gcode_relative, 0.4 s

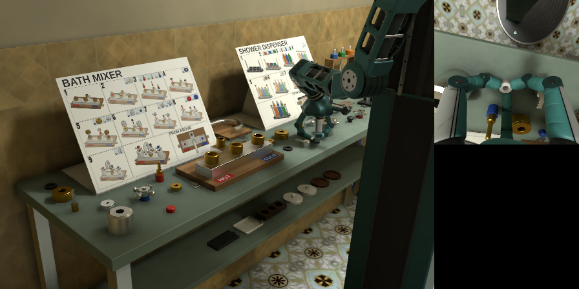R -131 -313 1, 0 0 -100, 95 -32 0, 20, tips 0 -19 137, 14 8 137, -17 10 137. Base. Camera 1042 366 526, -67 -64 -38, -69 72 1

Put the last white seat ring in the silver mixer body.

G91 G1 X1.2 Y-0.5 Z5.1 A0.0 B0.0 C0.0 S13.6
M100 (thumb) 0.0 3.5 -0.9
M100 (index) -0.3 -0.3 -1.7
M100 (middle) 4.9 -2.0 -1.7
